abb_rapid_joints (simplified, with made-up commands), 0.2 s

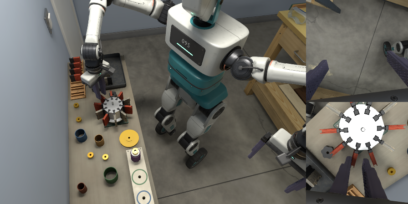R joints 117 27 -122 88 -65 73 123, 506 -155 984, 0 0 -100, 95 31 0, 24. L joints 35 119 -25 100 116 -99 -3, 275 549 1128, 0 0 -100, 0 -100 0, 128. Torso joints 379. Base. Camera 739 494 1812, -39 -45 -80, -79 62 4
T_ROB_R: MoveAbsJ [116.5,27.3,-121.9,88.4,-65.1,73.1,123.0], v10, fine, tool0;
T_ROB_R: g_MoveTo 23.8;
T_ROB_L: MoveAbsJ [35.2,119.5,-24.9,100.0,116.1,-98.6,-3.1], v10, fine, tool0;
T_ROB_L: g_MoveTo 128.0;
Set_torso [378.8];
Set_base [0.0,0.0,0.0];

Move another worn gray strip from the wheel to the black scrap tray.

T_ROB_R: MoveAbsJ [113.6,24.1,-117.8,82.5,-65.8,76.4,101.8], v150, fine, tool0;
Set_base [0.1,0.0,0.0];
